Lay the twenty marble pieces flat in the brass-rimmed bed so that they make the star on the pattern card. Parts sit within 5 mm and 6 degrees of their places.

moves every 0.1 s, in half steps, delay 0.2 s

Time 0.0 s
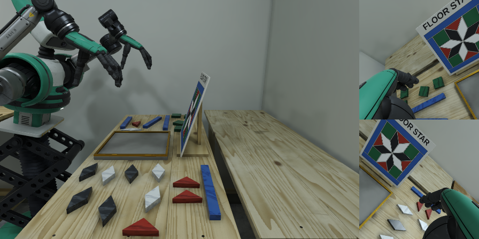C516 R438520414500600501600500509096t515488623i521606624m504606625r487607622l472604602e358530388 L449515508501600500400501491096t515512623i521394624m504394625r487393622l472396602e402487586

hold
B501495497
B504483491
B508467482
R503506486 L503502486 B511454475
R504508485 B512448472
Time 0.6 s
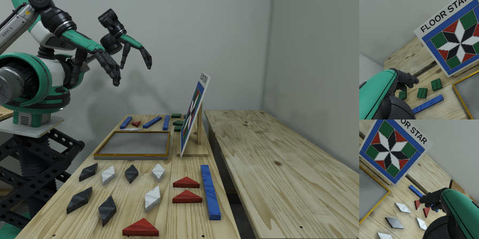C516 R438519410500600500600500508096t515488623i521606624m504606625r487607622l472604602e357530385 L450514503501600499400501492096t515512623i521394624m504394625r487393622l472396602e404487583

B511449473
B509457477
B507471484
hold
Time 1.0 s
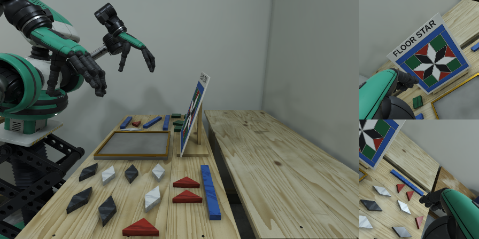C516 R437521379500600501600500500096t515488623i521606624m504606625r487607622l472604602e354530363 L456515471500600501400500500096t515512623i521394624m504394625r487393622l472396602e415487558

hold
hold
hold
hold
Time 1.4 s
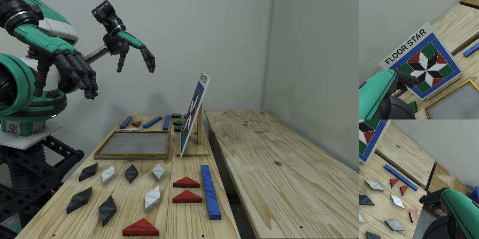C516 R435520373500600501600500498096t515488623i521606624m504606625r487607622l472604602e352530356 L456515465500600500400500502096t515512623i521394624m504394625r487393622l472396602e419487548

hold
hold
hold
hold
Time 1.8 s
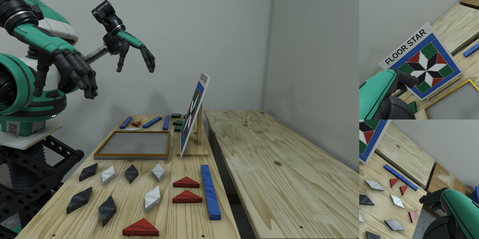C516 R435521372500600501600500498096t515488623i521606624m504606625r487607622l472604602e352530355 L456515464501600500400501502096t515512623i521394624m504394625r487393622l472396602e419487548

Lr500502501
Li501500500m501500500r500525500l501510505
Li502500500m502500500r501555484l504540505
Li502500500r502558458l507562483
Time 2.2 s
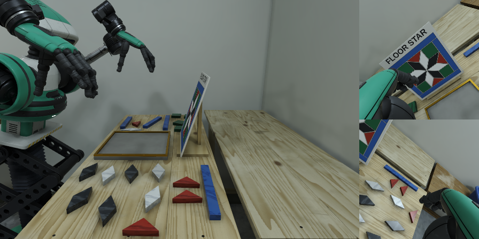C516 R435520373500600501600500498096t515488623i521606624m504606625r487607622l472604602e352530356 L456515465501600500400501502096t515512623i521394624m504394625r488396622l472396602e419487548

Lr502535448l506550456
Lr501511464l503521457
Ll500501478
Lr500500496l500499495
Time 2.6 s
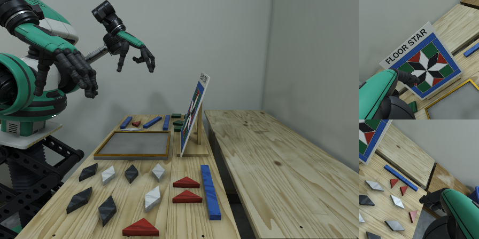C516 R435520373500600501600500498096t515488623i521606624m504606625r487607622l472604602e352530356 L456515465501600500400501502096t515512623i523394624m506394625r490460574l479463575e419487548

Ll501500498
Rr500498500 Ll501500498
Ri501500500m501500500r500475500l501490505
Ri502500500m502500500r501445484l504460505 Ll500500498
Ri502500500r502442458l507438483
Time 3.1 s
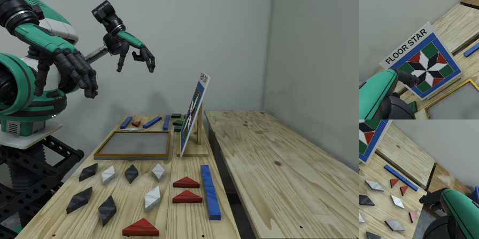C516 R435520373500600501600500498096t515488623i521606624m504606625r487604622l472604602e352530356 L456515465501600500400501502096t515512623i523394624m506394625r490460566l479461562e419487548

Rr502465448l506450456
Rr501490464l503479457
Rl500499478
Rl500501495
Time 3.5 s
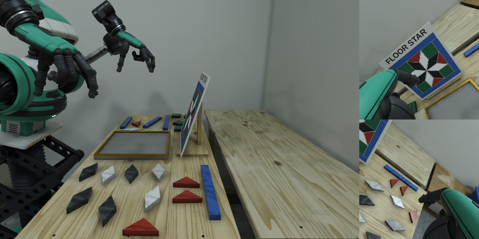C516 R435520373500600501600500498096t515488623i523605624m506606625r489540574l479537575e352530356 L456515465501600500400501502096t515512623i523394624m506394625r490460566l479461560e419487548

Rl501500498
Rl501500498
R503502503
R507502504l500500498
R511504507
R514506510500498500500
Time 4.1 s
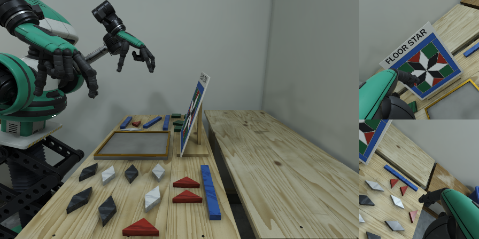C516 R436520373500600501600500498096t515488623i523606624m506606625r490540567l479539561e352530356 L456515465501600500400501502096t515512623i523394624m506394625r490460566l479461560e419487548

R515508512e512502501
R519508513e515502500
R521510514e514500502
R525512515500498500500e512496501
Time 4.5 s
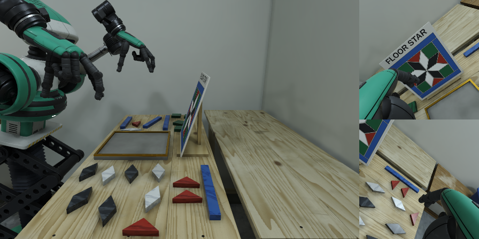C516 R438522375500600501600500499096t515488623i523606624m506606625r490540567l479539560e354529356 L456515465501600500400501502096t515512623i523394624m506394625r490460566l479461560e419487548

R525510517e513494499
R526514519498498500500e512494501
R528518518e516496502
R529512516e510490501
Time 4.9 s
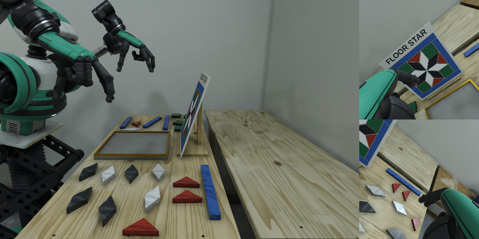C516 R443524378500600500600500500096t515488623i523606624m506606625r490540567l479539560e356528356 L456515465501600500400501502096t515512623i523394624m506394625r490460566l479461560e418487548

R525518515498500500500e512490503
R525520515496502499500e508488500
R526520513e506488501
R525524508496502499500e506490500 Le500500500
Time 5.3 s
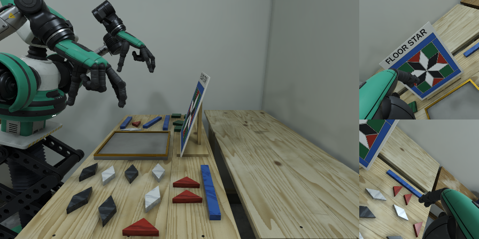C516 R449528381499600499600501500096t515488623i523606624m506606625r490540567l479539560e359526356 L456515465501600500400501502096t515512623i523394624m506394625r490460566l479461560e419487548

R522522504496504499500e504488501
R519522499496504499500e500486500
R517526496496506499500
R515524491496506499500
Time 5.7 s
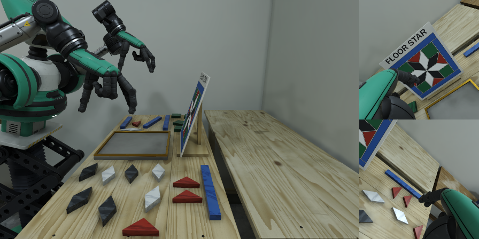C516 R454532383500600496600500498096t515488623i523606624m506606625r490540566l479539560e360523356 L457515465501600500400501502096t515512623i523394624m506394625r490460566l479461560e418487548

R512528487496508499500
R511530482496508499500
R507530479498508500500
R504530476498510500500e475468500
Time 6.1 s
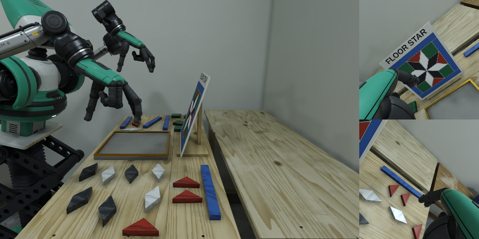C516 R457538381500600493600500493096t515488623i523606624m506606625r490540567l479539560e360522356 L456515465501600500400501502096t515512623i523394624m506394625r490460566l479461560e419487548

R500532475498510500500e478488498 Le502498500
R501552471498512500500e477494500
R501576465500514502500
R504544460500514498500
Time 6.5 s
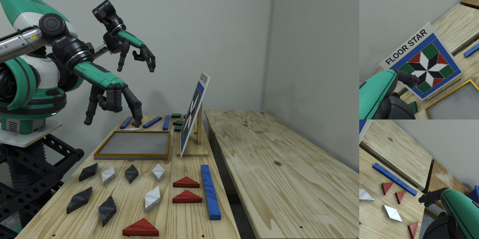C516 R458539377501600492599498488096t515488623i523606624m506606625r490540566l479539560e359523356 L456514464501600500400501502096t515512623i523394624m506394625r490460566l479461560e418485548

R495550455500516498500
R487552455500516498500
R488548460502514499500
R492538473504510499500
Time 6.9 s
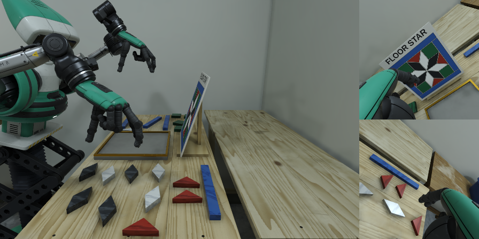C516 R459549373499600494599500483096t515488623i523606624m506606625r490540566l479539560e356525355 L457515465500600500400500502096t515512623i523394624m506394625r490460566l479461560e419488548

R496530484504508499500
R493530488
R492526490504504499500
R492522492504504499500
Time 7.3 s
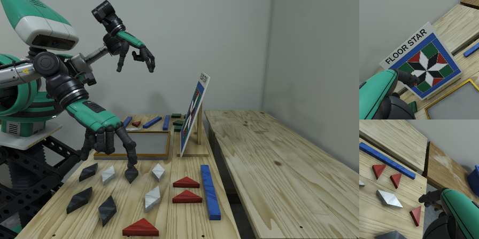C516 R457558367500600496597500475096t515488623i523606624m506606625r490540566l479539560e351526355 L456515465501600500400501502096t515512623i523394624m506394625r490460566l479461560e419488548

R494518492
R495514495502504500500
R497510497
R499508498
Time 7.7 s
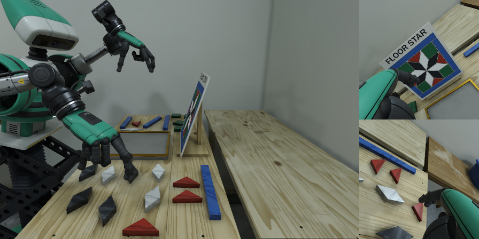C516 R455563365500600499596500472096t515488623i523606624m506606625r490540566l479539560e349527356 L456515465501600500400501502096t515512623i523394624m506394625r490460566l479461560e419488548

hold
Re500520502
Re500520502
Re500520502
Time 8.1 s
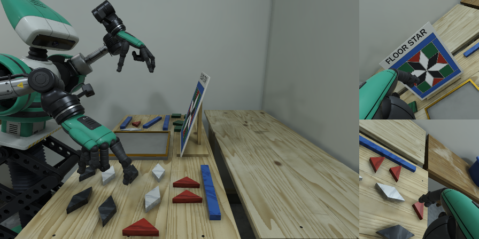C516 R455565364500600500596500471096t515488623i523606624m506606625r490540566l479539560e348527356 L456515465501600500400501502096t515512623i523394624m506394625r490460566l479461560e419488548

Re500520502
Re500520502
Re500520502
R497498497
R495498495
R496498493
R497500495
hold
Re500524502
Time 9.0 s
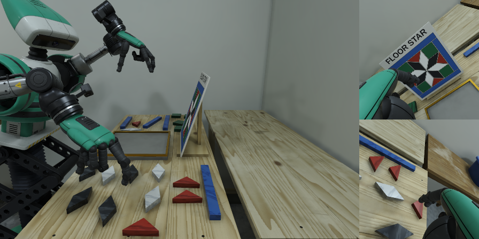C516 R454565363500600499596500471096t515488623i523606624m506606625r490540566l479539560e347527356 L456515465501600500400501502096t515512623i523394624m506394625r490460566l479461560e419488548

Re500522502
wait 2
R500512502t500504501i500493501m500496500 L505506512t500496501i500507501m500504500
R501528502502502499500t500509501i500487501m500491500 L514512526500502500500t500491501i500513501m500510500
R501544502t500511501i500486501m500488500e498514501 L525522548t500489501i501514500m500512500e505510522
R503552503t500513500i501489500m500488500e500514502 L532530562500504500500t500487500i501511500m500512500
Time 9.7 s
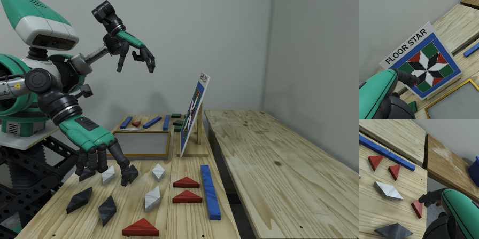C516 R454566363500600499596500471096t515489623i523603625m506605625r490540566l479539560e347527356 L457515465501600500400501502096t515511623i523397625m506395625r490460566l479461560e419488549

R504546501t500512500i501489500m500488500e501510502 L540538578t500488500i500505500m500512500
R501534502500502500500t500512500i500489500m500488500e503508503 L547544589498504500500t500499500m500501500
R500520502t500506500i500496500m500489500e504506501 L552548596500504502500t500495500i500506500m500503500r500500499l500499499
R500512502t500504500i500496500m500495500e500508502 L553550600t500497500i500502500m500503500r501500500
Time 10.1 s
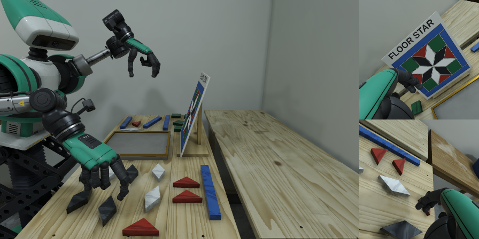C516 R455576363500600501595500470068t515505624i524586626m506590625r490540566l479539560e347529356 L463521477501600500400501504069t515495624i524412625m506411625r490460566l479461560e418493560

R500506500t500504500m500496500 L554552603500504500500m500502500
L555552601t500491500i500504500m500505500r500500498l501500498
R500500500i500498500r500500499 L553550600500504500500t500498500i500501500m500501500r499500500l501500500
Rt500507499i499496499m500496499r500500498l500501498 L553550600t500501500m500501500
